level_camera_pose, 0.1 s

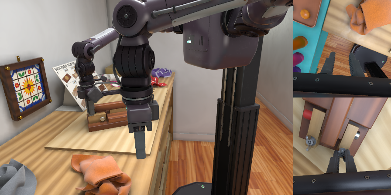R -278 365 897, 0 100 0, 72 0 -70, 12. L -27 270 420, 0 100 0, -12 0 99, 31. Base. Camera 1279, -1 32 95, 100 4 0
R431591474500600500572500430012 L493567355500600500488500599031 B500500500

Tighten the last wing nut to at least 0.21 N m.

R431591474500600500541500409000
